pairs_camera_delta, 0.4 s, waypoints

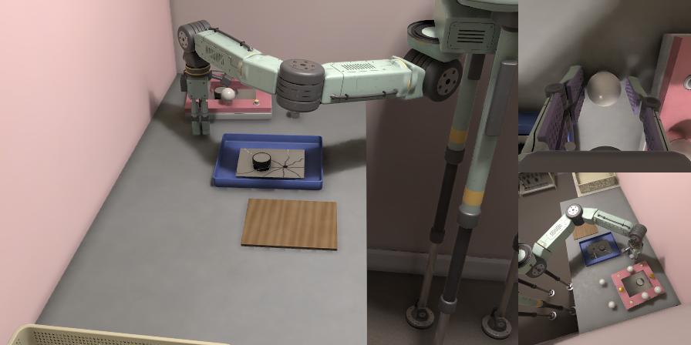R -153 -134 1655, 1 82 57, 1 -57 82, 51. Base. Camera 860, -2 -82 -57

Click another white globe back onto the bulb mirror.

position x=+1 y=+0 z=+0 rotation rx=-0.2 ry=+0.5 rz=+0.2 grip=-22 | base forward=+0 left=+0 turn_left=+0.0
